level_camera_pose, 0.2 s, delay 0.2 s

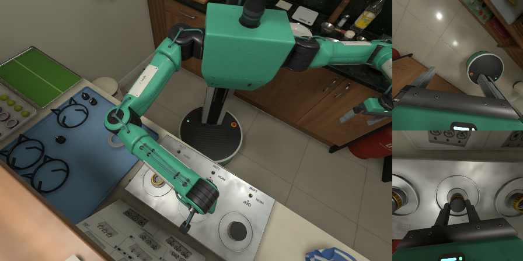R 50 714 64, -1 100 1, -94 -1 33, 38. L 713 588 375, 0 100 0, -100 0 6, 110. Base. Camera 833, 6 89 46, 100 -7 0
R513679266499600501406499533038 L678647344500600500400500506110 B500500500

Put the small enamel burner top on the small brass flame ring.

R513679266499600501406499533029
